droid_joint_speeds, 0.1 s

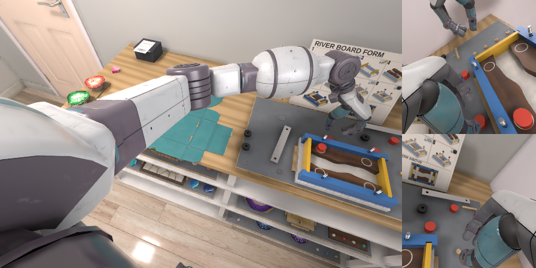R joints 54 57 -48 104 38 -74 54, 721 -370 144, 0 0 -100, 97 -26 0, 17, tips 21 39 154, 30 76 155, 5 76 154. L joints 73 14 -69 70 79 -60 -30, 753 -143 100, -1 0 -100, -24 97 0, 34, tips 21 -31 153, 30 -85 154, 6 -85 154. Torso joints 554. Base. Camera 108 40 675, 49 32 -81, 55 -84 0

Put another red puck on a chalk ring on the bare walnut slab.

[0.00, 0.00, 0.00, 0.00, 0.00, 0.00, 0.00, 0.86, 0.000, 0.000, 0.000, 0.000, 0.000, 0.000, 0.000, 0.000, 0.000, -0.08, -0.03, 0.00, -0.10, -0.01, 0.06, -0.11, 0.72, 0.000, 0.000, 0.000, 0.000, 0.000, 0.000, 0.000, 0.000, 0.000, 0.000, 0.000, 0.000, 0.00]
